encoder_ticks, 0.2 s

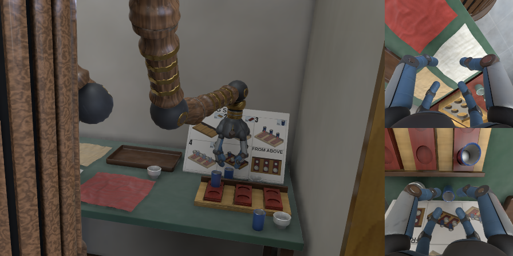R joints -18 31 35 71 -17 -97 -72, 739 -288 94, 0 0 -100, 56 83 0, 60, tips 0 -40 179, 39 0 179, 0 40 179, -40 0 179. L joints -73 42 110 129 -40 -107 -46, 449 301 199, 0 -1 -100, -98 -18 0, 79, tips 0 50 179, 49 0 179, 0 -49 179, -49 0 179. Torso joints 560. Base. Camera -587 -576 617, 91 31 -28, 34 -94 6
1848,2398,2450,2858,1853,948,1228,60,0,-40,179,39,0,179,0,40,179,-40,0,179,1218,2520,3301,3513,1592,830,1520,79,0,50,179,49,0,179,0,-49,179,-49,0,179,560,0,0,2048

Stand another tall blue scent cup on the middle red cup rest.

1849,2398,2450,2853,1853,952,1229,60,0,-40,179,39,0,179,0,40,179,-40,0,179,1218,2520,3301,3513,1592,830,1520,79,0,50,179,49,0,179,0,-49,179,-49,0,179,560,0,0,2048
